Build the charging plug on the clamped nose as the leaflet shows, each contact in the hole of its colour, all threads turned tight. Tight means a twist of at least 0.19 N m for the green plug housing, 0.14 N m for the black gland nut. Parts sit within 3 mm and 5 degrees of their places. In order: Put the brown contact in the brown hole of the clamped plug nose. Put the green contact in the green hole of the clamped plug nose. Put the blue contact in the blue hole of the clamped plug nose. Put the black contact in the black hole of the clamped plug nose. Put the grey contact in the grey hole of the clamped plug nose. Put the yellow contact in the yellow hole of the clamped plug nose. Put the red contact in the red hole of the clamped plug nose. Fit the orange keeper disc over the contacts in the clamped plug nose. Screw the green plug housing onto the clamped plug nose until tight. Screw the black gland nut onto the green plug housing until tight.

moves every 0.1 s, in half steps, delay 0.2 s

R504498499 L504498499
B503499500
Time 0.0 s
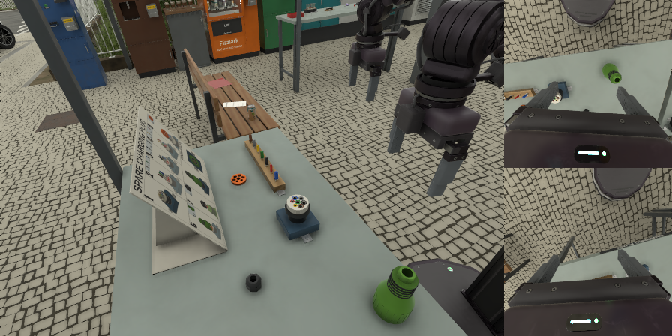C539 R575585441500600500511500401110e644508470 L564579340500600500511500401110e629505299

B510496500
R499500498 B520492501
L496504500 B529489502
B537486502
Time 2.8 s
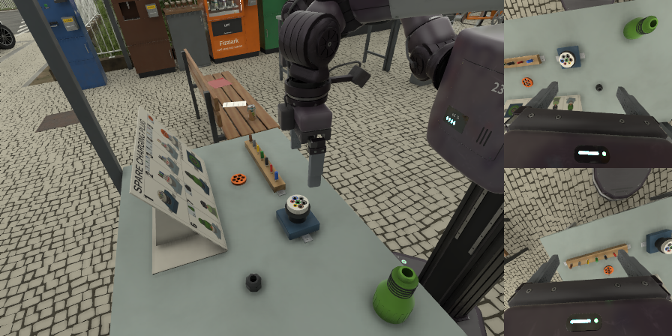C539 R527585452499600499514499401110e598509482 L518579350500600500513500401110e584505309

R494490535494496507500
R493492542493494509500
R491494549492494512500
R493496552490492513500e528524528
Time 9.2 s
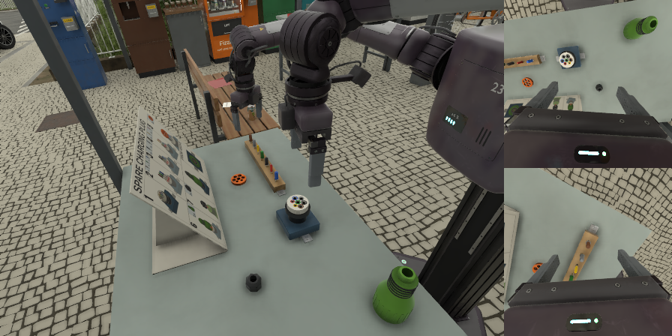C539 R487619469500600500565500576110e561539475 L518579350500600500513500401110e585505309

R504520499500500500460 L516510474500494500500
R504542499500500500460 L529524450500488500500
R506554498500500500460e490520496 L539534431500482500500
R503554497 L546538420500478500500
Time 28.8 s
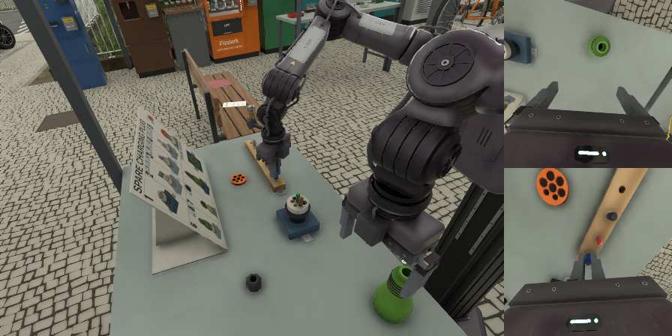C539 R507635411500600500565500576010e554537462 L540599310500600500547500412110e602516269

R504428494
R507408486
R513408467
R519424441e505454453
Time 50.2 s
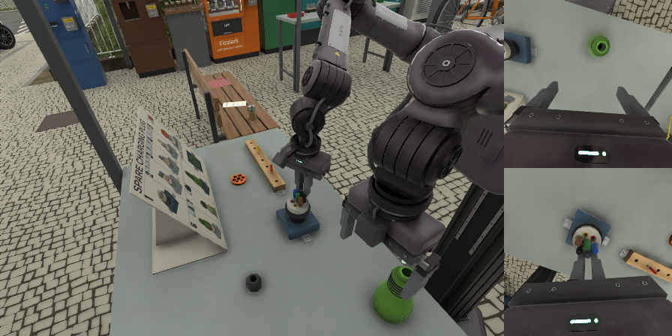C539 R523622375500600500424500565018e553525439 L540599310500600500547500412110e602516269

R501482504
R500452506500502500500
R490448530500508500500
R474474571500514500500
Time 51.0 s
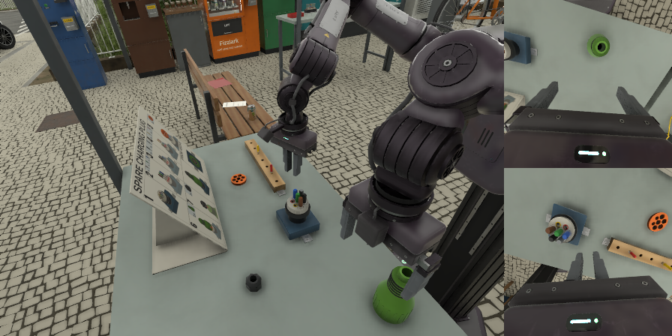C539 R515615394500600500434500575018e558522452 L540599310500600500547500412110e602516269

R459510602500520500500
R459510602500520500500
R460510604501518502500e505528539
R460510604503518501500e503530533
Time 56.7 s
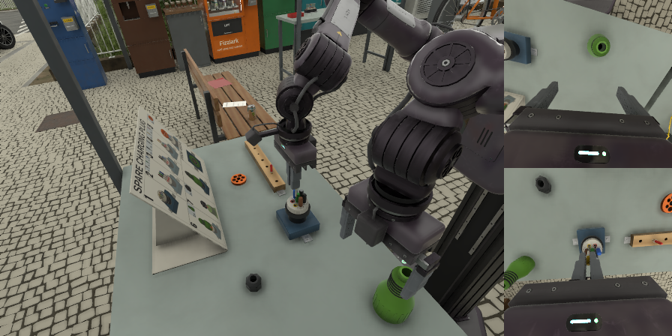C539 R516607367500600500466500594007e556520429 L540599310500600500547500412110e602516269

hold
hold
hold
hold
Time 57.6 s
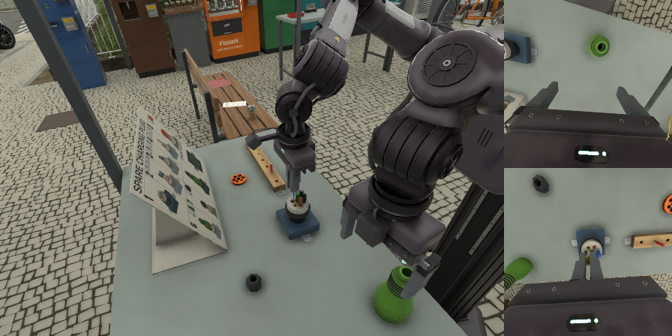C539 R515612367500600500466500594007e554523429 L540599310500600500547500412110e602516269

R503526503
R501524504
R503524501
R503520501
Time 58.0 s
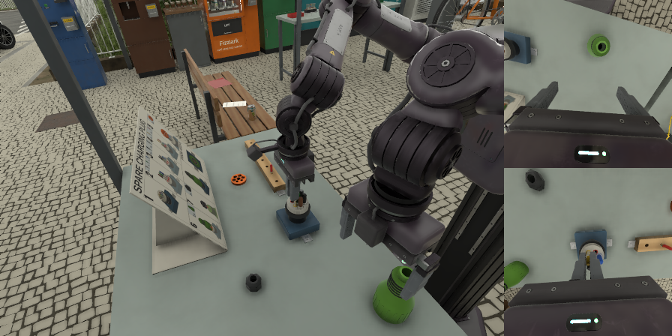C539 R515618367500600500466500594007e552526429 L540599310500600500547500412110e602516269

R501512502
hold
R501500504
hold
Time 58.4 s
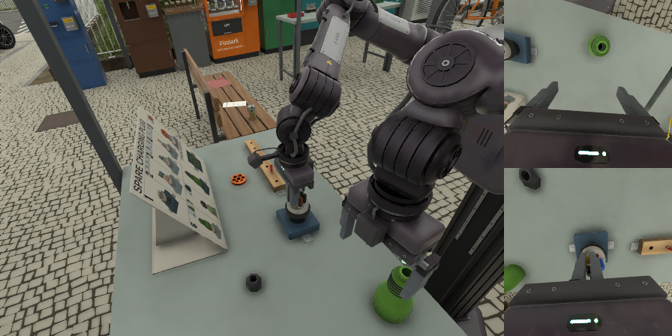C539 R515622367500600500466500594007e551527429 L540599310500600500547500412110e602516269

hold
R503500501500500500511
hold
hold
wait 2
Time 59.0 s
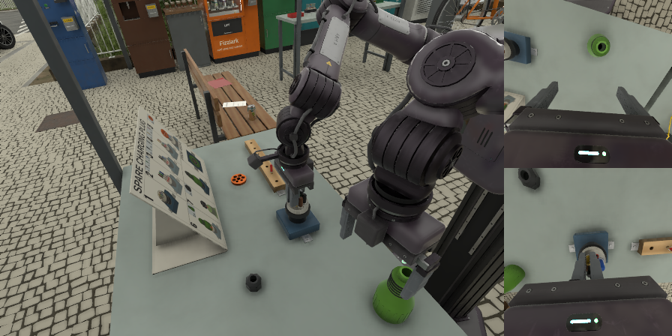C539 R515622367500600500466500594007e551527429 L540599310500600500547500412110e602516269

hold
R501494504
R501468508500502500500
R498446518500506500500
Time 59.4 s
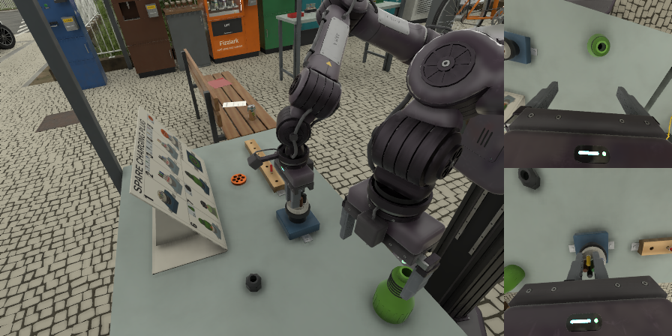C539 R515622367500600500466500594018e551527429 L540599310500600500547500412110e602516269

R490460551500512500500
R482490589500516500500
R474510609500518500500e505502573
R473516612500518500500e508504568
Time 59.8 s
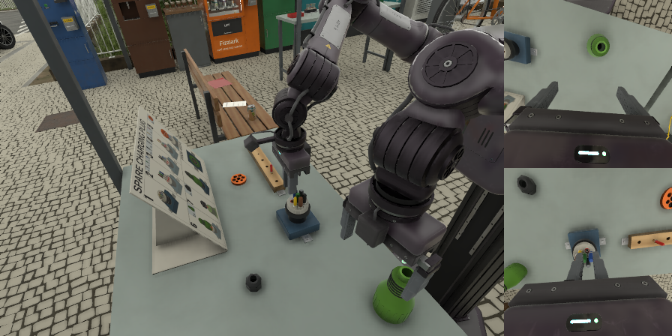C539 R513615377500600500474500597018e553524438 L540599309500600500547500412110e602516269

R474516609500518500500e509508565
R476516608500518500500e512512562
R477516606501518502500
R478522601501520502500
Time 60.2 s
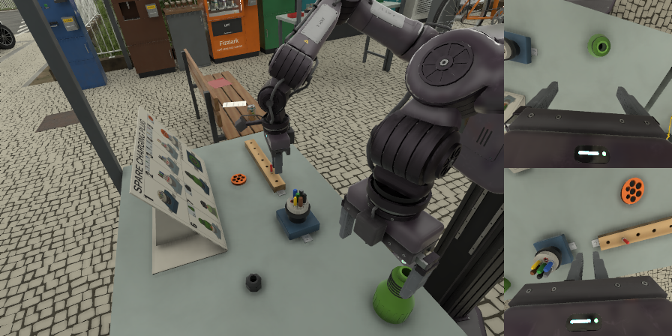C539 R506619402500600500488500599018e556525454 L540599310500600500547500412110e602516269

R482544580500518500500e495542541
R488568556502516499500e485554527
R494566528e483550511
R500548506e484544502
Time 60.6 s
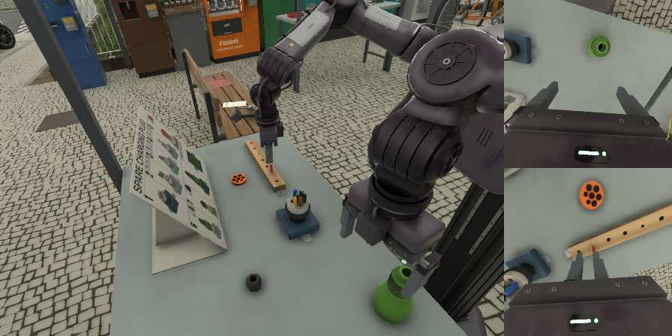C539 R502628419500600500501500600018e557533464 L540599310500600500547500412110e602516269

R504524499
hold
hold
R502498499
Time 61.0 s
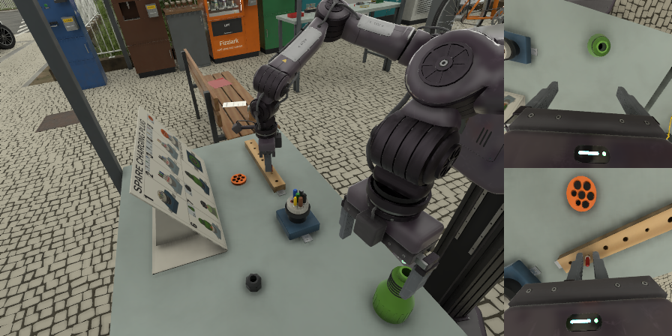C539 R502635420500600501502499600018e555538466 L540599310500600500547500412110e602516269

hold
hold
hold
R502498499
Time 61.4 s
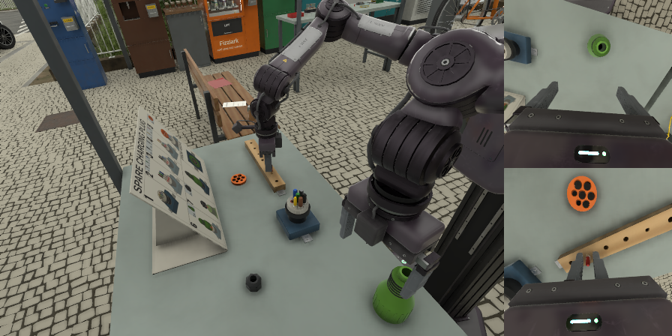C539 R502635420500600501502499600018e555538465 L540599310500600500547500412110e602516269

hold
hold
R502500499
hold
R502498499500502500482
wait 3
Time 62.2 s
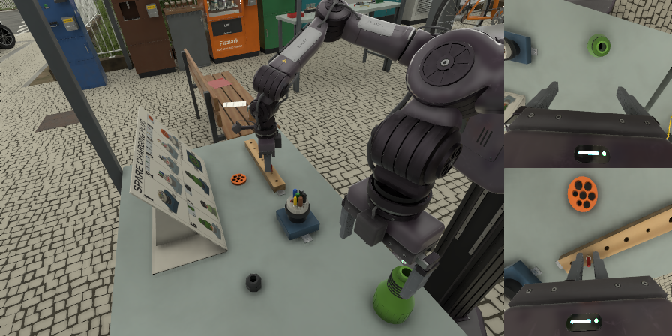C539 R502635420500600501503499600018e555538465 L540599310500600500547500412110e602516269

hold
hold
R503484501
R503456501
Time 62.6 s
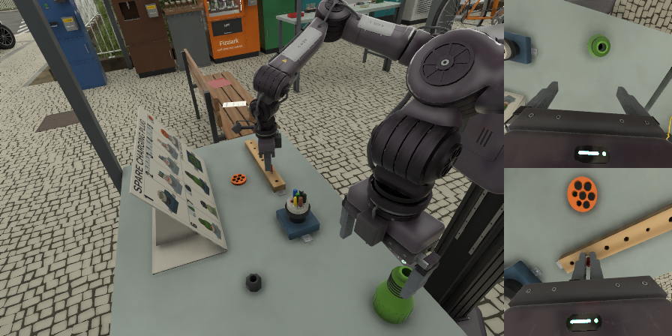C539 R502635420500600501503499600006e555538465 L540599310500600500547500412110e602516269

R504426494
R507408486
R512410465e507456474
R517426435e502450452
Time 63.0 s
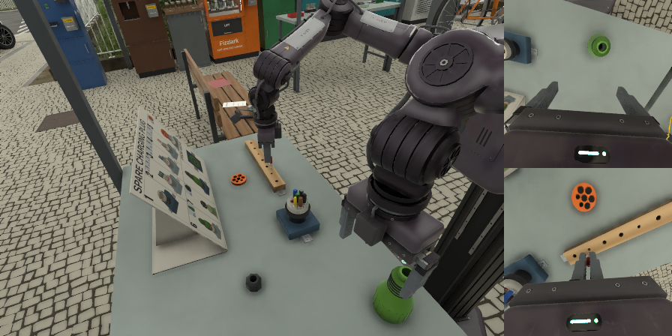C539 R502621419500600500503500600006e557533465 L540599310500600500547500412110e602516269

R522448414e495460439
R524468402e489474435
R527478399e491474428
R527478399e494478425
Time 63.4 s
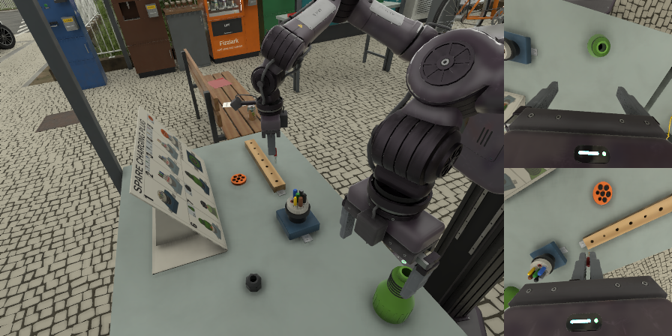C539 R506609401500600501503499600006e557524454 L540599310500600500547500412110e602516269

R525478402e493490428
R525480406498500501500e493494429
R521492423e500490435
R515512447e500498451
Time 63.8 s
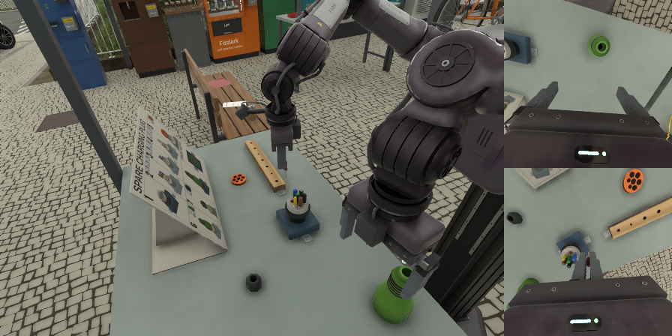C539 R511605379500600501503499600006e556520438 L540599310500600500547500412110e602516269

R509518473e495508472
R503510492e494508490
Re497504497
hold
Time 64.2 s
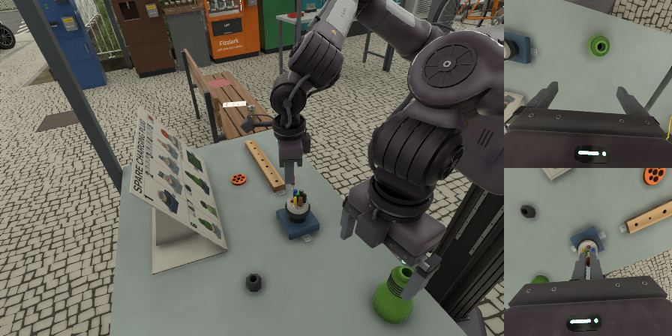C539 R513607371500600500503500600006e556519432 L540599309500600500547500412110e602516269

hold
hold
hold
R502498506
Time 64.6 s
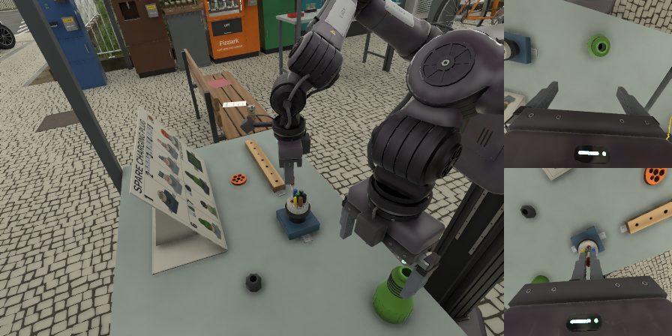C539 R513607371500600500503500600006e556519432 L540599310500600500547500412110e602516269

hold
hold
hold
R503516501
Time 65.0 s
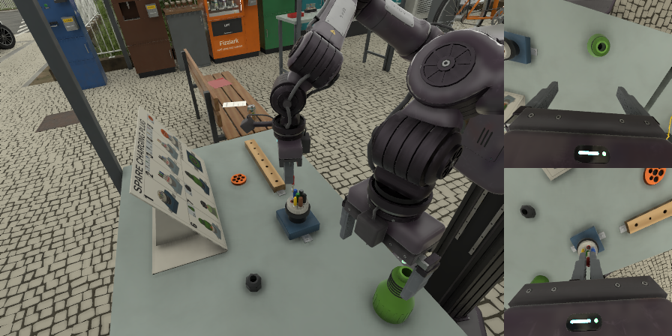C539 R513607371500600500503500600006e556519432 L540599310500600500547500412110e602516269

R501534502
R501536504
R501530504
R503526503
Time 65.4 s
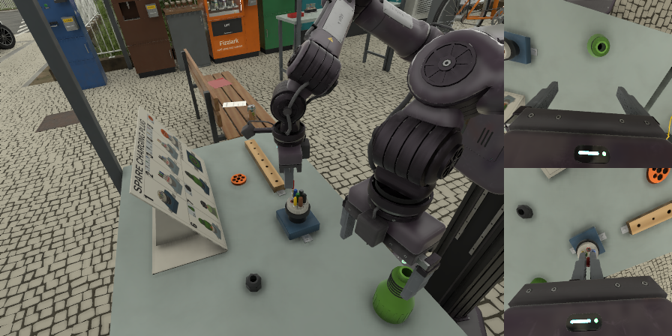C539 R513613371500600500503500600006e554522432 L540599310500600500547500412110e602516269

R503526503
R503526501
R503524501
R503518501
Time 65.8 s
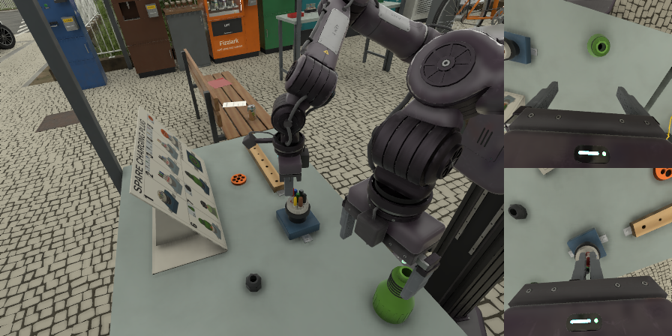C539 R513619372500600500503500600006e552525432 L540599310500600500547500412110e602516269

R501512502
R503506503
hold
hold
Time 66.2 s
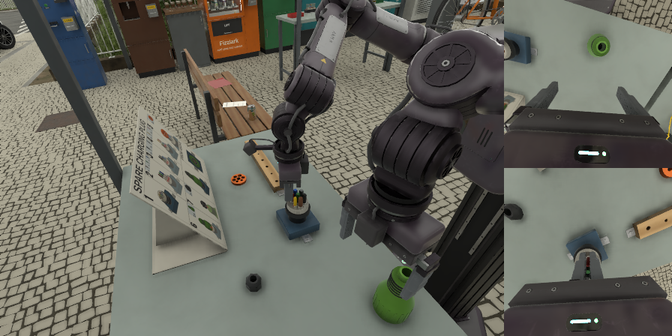C539 R513622371500600500503500600006e551527432 L540599310500600500547500412110e602516269

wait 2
R501500502500500500540
R501500502500500500540
R501500502500500500540
R503500503500500500540
R503500503500500500540
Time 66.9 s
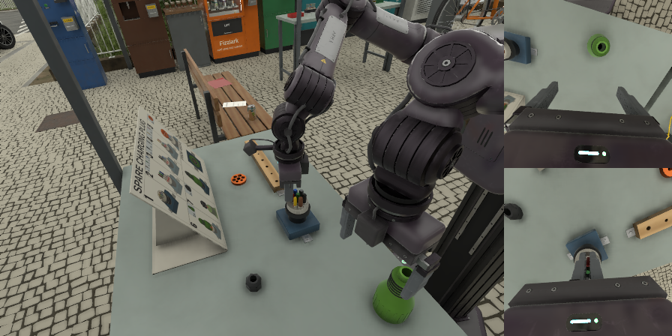C539 R513622371500600500503500600011e551527432 L540599310500600500547500412110e602516269

R501498502498500501540
R501498502498500501535
R503498503500500500500
hold
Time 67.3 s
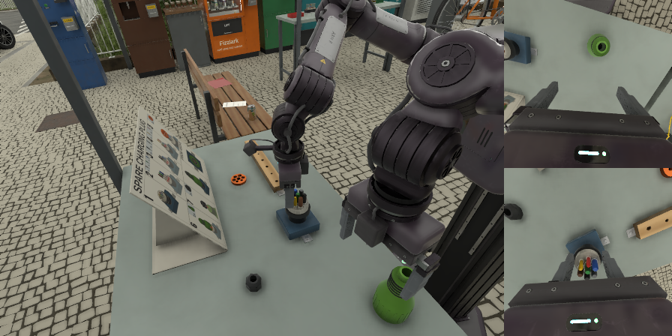C539 R513622372500600500503500600066e551527433 L540599310500600500547500412110e602516269

hold
R501494502500498500500
R501472502500494500500
R497452510500486500500
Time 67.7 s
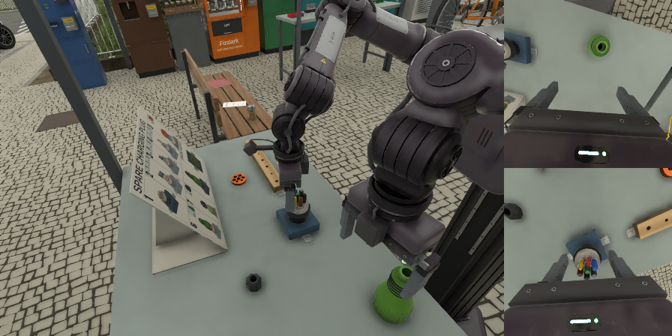C539 R513622372500600500502500600075e552527432 L540599310500600500547500412110e602516269

R477464535500464500500
R458492562500442500500
R446514575498432501500e497506525
R441526579498430501500e486528529
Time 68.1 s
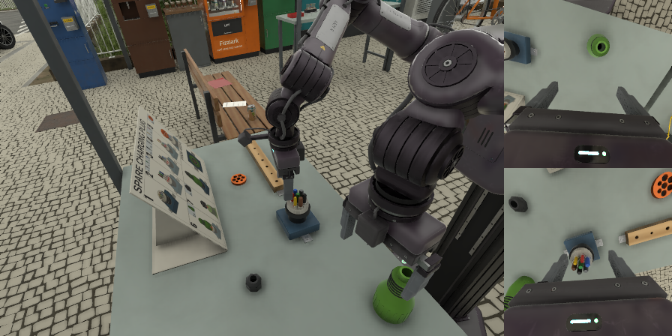C539 R508616378500600500476500597075e554523435 L540599309500600500547500412110e602516269

R444532580500430500500e481542527
R446532580500430500500e480546525
R445530578500430500500e481544518
R445532578501430502500e484540509
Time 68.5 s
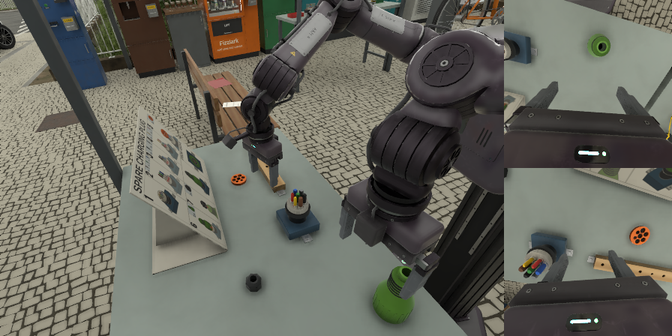C539 R495622395500600500430501572075e551530442 L540599310500600500547500412110e602516269

R445532578501428502500e484544502
R444532576500430500500e484550498
R452542569500432500500e483552490
R462550556501436502500e483554483
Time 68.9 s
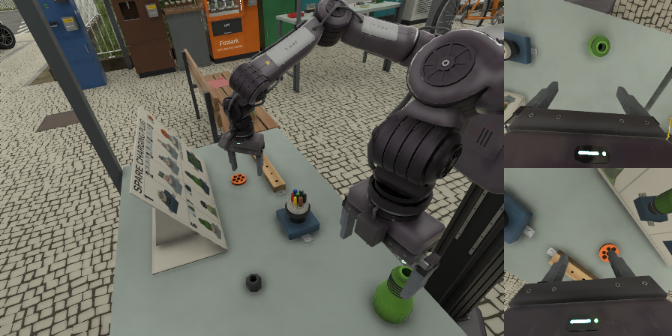C539 R482629412501600500404501527075e548539444 L540599310500600500547500412110e602516269

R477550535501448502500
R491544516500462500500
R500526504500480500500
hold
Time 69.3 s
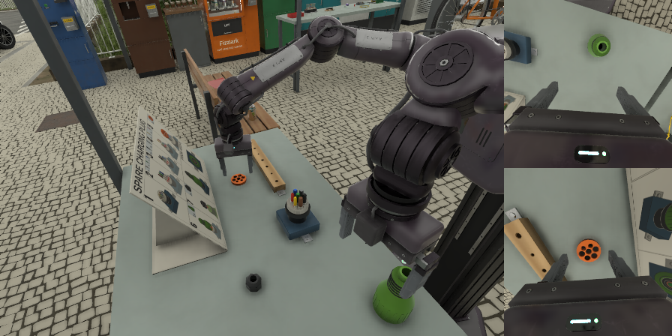C539 R476641421501600500401501488075e545547443 L540599310500600500547500412110e602516269

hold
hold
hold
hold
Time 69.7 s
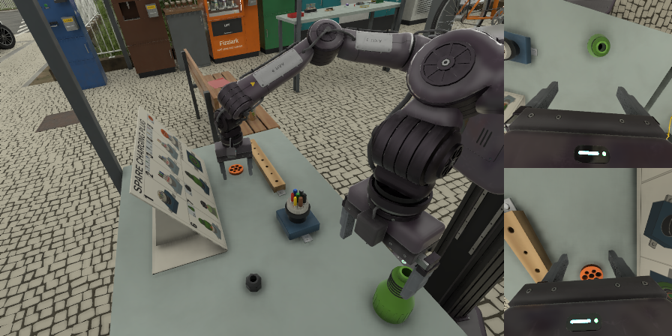C539 R476642421501600500401501485075e545548442 L540599310500600500547500412110e602516269

hold
R500498522498504501500
R495498543499510503500e498520512
R492498555501514502500
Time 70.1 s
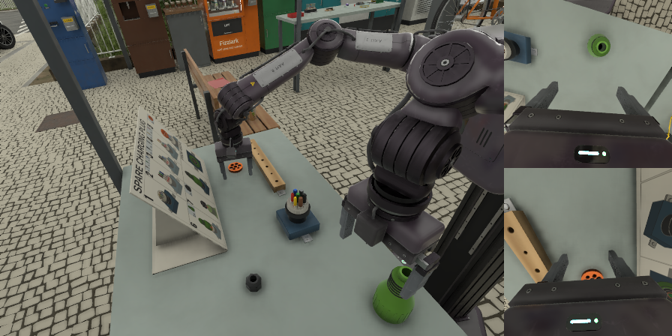C539 R475642422500600500401500486075e545548443 L540599310500600500547500412110e602516269

R492502557500516500500
R494500550500512500500
R497498536500508500500
R500498517500506500500
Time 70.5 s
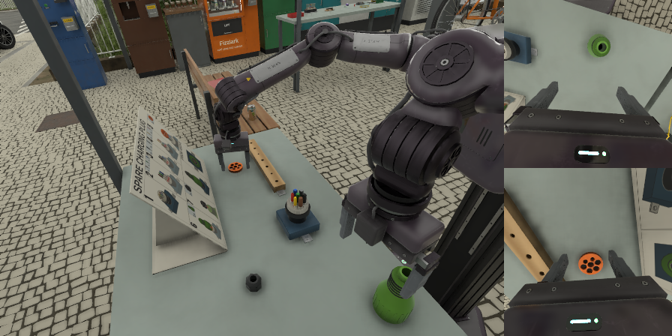C539 R473642434500600500400500497075e546550447 L540599310500600500547500412110e602516269

hold
hold
hold
hold
R506498500
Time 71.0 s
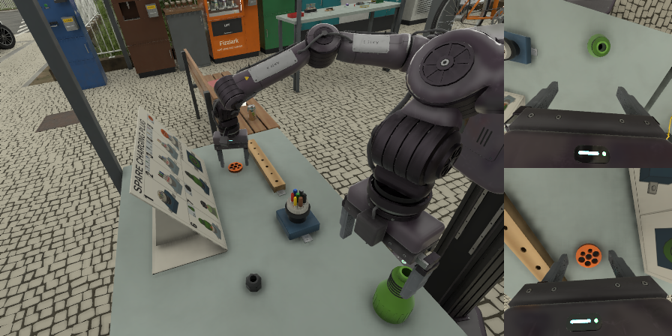C539 R472642436500600500400500499075e545551447 L540599310500600500547500412110e602516269

hold
R506498500
hold
hold
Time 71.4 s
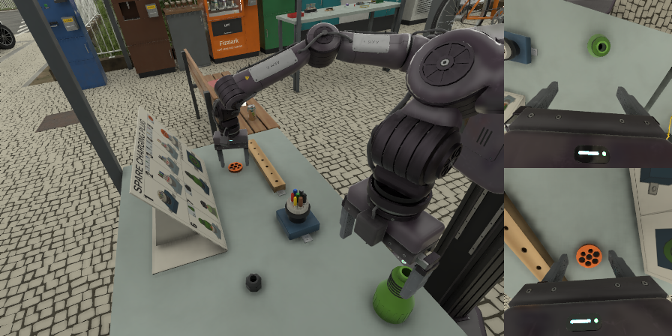C539 R473642436500600500400500499075e546551448 L540599310500600500547500412110e602516269

hold
R502508506
R503518512
R502520510
R500516506
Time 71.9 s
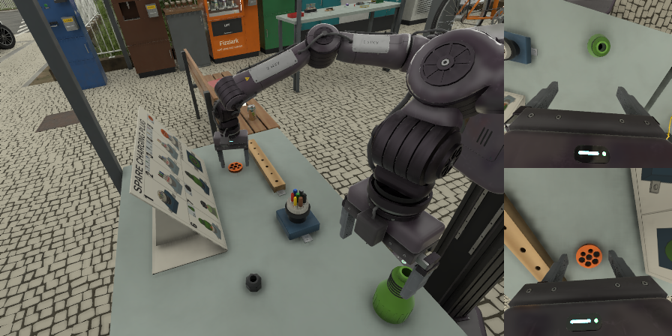C539 R473644437500600500400500499075e545552448 L540599310500600500547500412110e602516269

R503510503
R504502500
hold
hold
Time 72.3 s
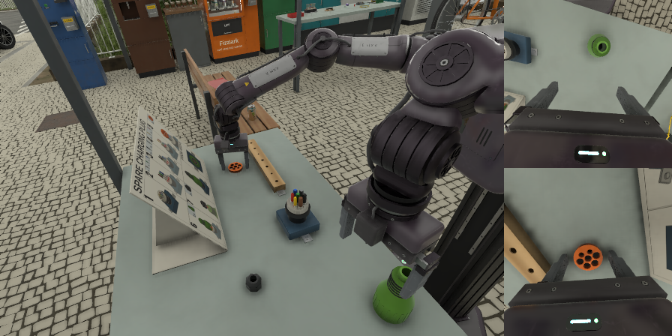C539 R472646438500600500400500499075e545554447 L540599310500600500547500412110e602516269

R504498500500500500495
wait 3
R504498500500500500495
hold
R504498500500500500495
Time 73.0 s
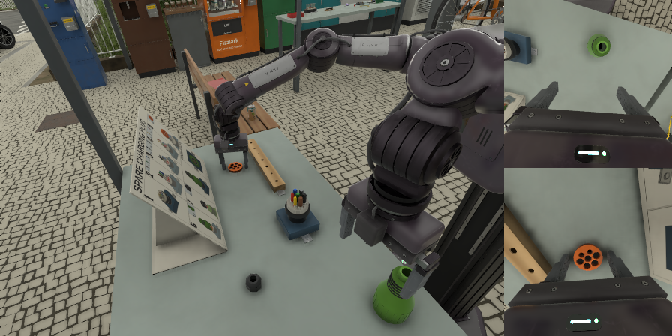C539 R472646438500600500400500499066e545554447 L540599310500600500547500412110e602516269

hold
R504498500500500500495
hold
R504498500501500502495
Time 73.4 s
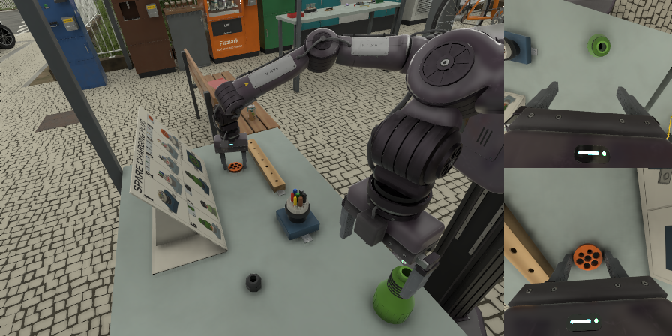C539 R472646438500600500400500499056e545554447 L540599310500600500547500412110e602516269

hold
R504498500500500500495
hold
R504494500500500500495
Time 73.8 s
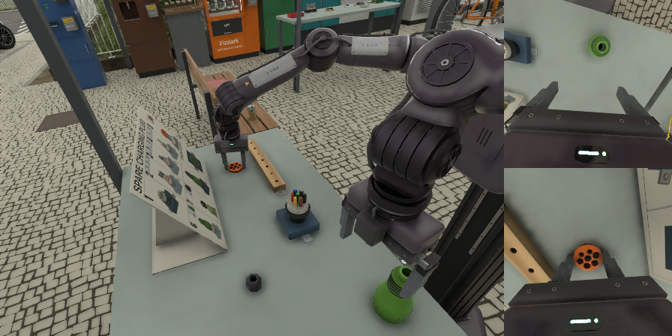C539 R472646438500600500400500499052e545554447 L540599310500600500547500412110e602516269

R504472500500506500500
R507444497500514500500
R516422487500528500500
R525414475500540500500
